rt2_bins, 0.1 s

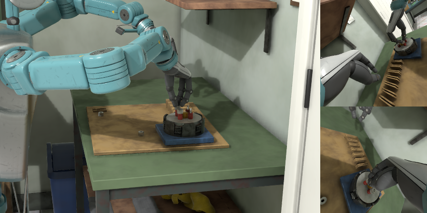R 554 -281 115, 0 0 -100, 96 29 0, 3, tips 14 39 123, 23 57 125, 6 58 125. L 624 -66 175, 14 -21 -97, -53 81 -26, 1, tips 16 -35 124, 16 -59 125, 7 -43 74. Base. Camera -154 -1614 561, 42 86 -29, 90 -44 1

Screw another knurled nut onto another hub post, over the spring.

0 128 128 128 128 128 87 255 128 129 128 128 128 128 128 128 128 128 128 128 128 128 128 251 128 128 128 128 128 128 128 128 128 128 128 128
